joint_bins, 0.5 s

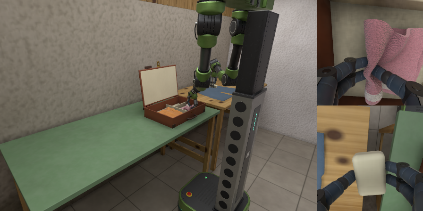R joints 40 1 109 -25 -78 -142, 385 -535 202, -1 0 -100, -18 98 0, 41, tips 0 -29 145, 12 29 146, -12 29 146. L joints -59 21 57 -40 -61 -106, 408 -206 51, 1 0 -100, 100 0 1, 3, tips 0 10 142, 12 -10 144, -12 -10 144. Torso joints 780. Base. Camera -458 1186 665, 63 -69 -35, -73 -68 2

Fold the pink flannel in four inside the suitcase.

128 128 128 128 128 128 53 128 128 128 128 128 128 128 128 128 128 127 128 129 130 129 0 128 128 128 128 129 127 128 129 128 128 128 128 128
